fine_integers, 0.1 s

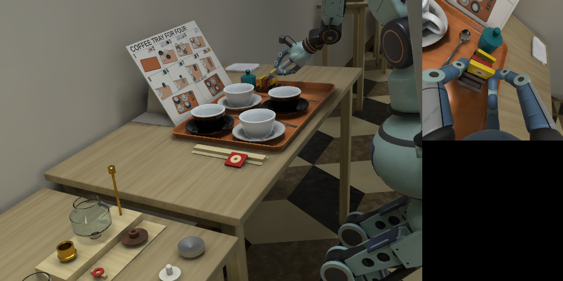R 451 -334 838, 79 -7 -61, -5 -100 5, 34, tips 0 -55 147, 9 5 147, -9 5 147. Base. Camera -157 1152 1305, 49 -77 -41, -87 -49 -11
45111,-33365,83805,27603,-321,13599,3408,0,-5459,14675,870,530,14654,-895,519,14688,0,0,0

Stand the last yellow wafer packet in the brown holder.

45217,-33356,83711,27660,-569,13752,3128,0,-5254,14677,804,275,14581,-903,520,14602,11,-6,0
